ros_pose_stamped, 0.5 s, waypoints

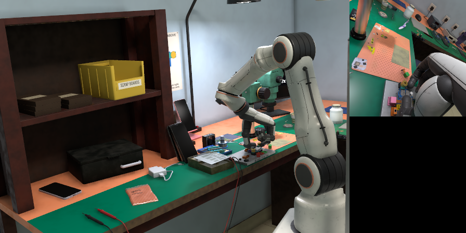R 393 -400 21, -1 -4 -100, -61 -79 3, 9, tips 24 45 153, 25 89 157, 9 62 105, -14 57 94, -30 56 85. Camera -201 1183 560, 52 -83 -22, -86 -51 -8
pose: {position: {x: 0.3928, y: -0.4002, z: 0.0209}, orientation: {x: 0.946, y: -0.322, z: 0.001, w: 0.018}}
gripper: {position: 0.0089}
thumb: {thumb_x: 0.0245, thumb_y: 0.0452, thumb_z: 0.1532}
index: {index_x: 0.0246, index_y: 0.0892, index_z: 0.1568}
middle: {middle_x: 0.0091, middle_y: 0.0616, middle_z: 0.1051}
ring: {ring_x: -0.0140, ring_y: 0.0570, ring_z: 0.0937}
little: {little_x: -0.0305, little_y: 0.0556, little_z: 0.0845}

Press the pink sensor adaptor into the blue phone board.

pose: {position: {x: 0.3910, y: -0.4034, z: 0.0327}, orientation: {x: 0.946, y: -0.323, z: -0.007, w: 0.024}}
gripper: {position: 0.0027}
thumb: {thumb_x: 0.0242, thumb_y: 0.0486, thumb_z: 0.1546}
index: {index_x: 0.0257, index_y: 0.0832, index_z: 0.1564}
middle: {middle_x: 0.0090, middle_y: 0.0617, middle_z: 0.1053}
ring: {ring_x: -0.0141, ring_y: 0.0569, ring_z: 0.0935}
little: {little_x: -0.0297, little_y: 0.0558, little_z: 0.0841}
